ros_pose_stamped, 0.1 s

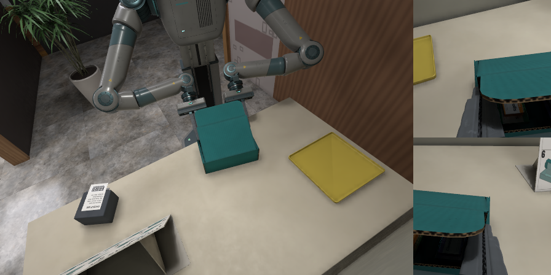R 517 -109 114, 81 1 -59, -1 -100 -3, 2. L 515 106 114, 81 1 -58, 3 -100 3, 2. Base. Camera 1138 -107 790, -67 3 -74, 20 97 -14
right_pose: {position: {x: 0.5169, y: -0.1095, z: 0.1140}, orientation: {x: -0.890, y: 0.012, z: -0.455, w: 0.013}}
right_gripper: {position: 0.0017}
left_pose: {position: {x: 0.5150, y: 0.1065, z: 0.1138}, orientation: {x: 0.890, y: 0.021, z: 0.456, w: 0.004}}
left_gripper: {position: 0.0017}
base: {forward: 0.0000, left: 0.0000, turn_left: 0.000}

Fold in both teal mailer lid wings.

right_pose: {position: {x: 0.5169, y: -0.1092, z: 0.1131}, orientation: {x: -0.891, y: 0.010, z: -0.454, w: 0.009}}
right_gripper: {position: 0.0237}
left_pose: {position: {x: 0.5147, y: 0.1061, z: 0.1121}, orientation: {x: 0.891, y: 0.019, z: 0.454, w: 0.004}}
left_gripper: {position: 0.0000}
base: {forward: -0.0001, left: 0.0000, turn_left: 0.000}
